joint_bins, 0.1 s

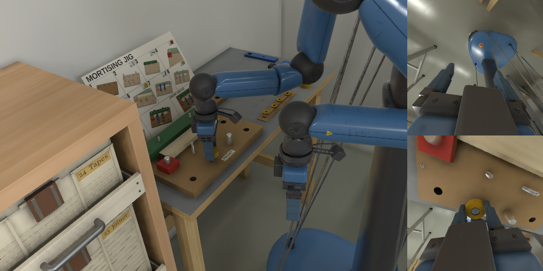R joints -32 3 99 0 -102 27, 396 -15 864, 0 0 -100, 9 -100 0, 43. L joints 0 -51 145 0 -94 0, 139 216 925, 0 0 -100, 0 -100 0, 94. Torso joints 756. Base. Camera 126 881 1596, 25 -77 -58, -97 -23 -11

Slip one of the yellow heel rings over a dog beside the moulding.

128 128 127 128 129 128 90 128 128 128 128 128 128 255 128 128 128 128
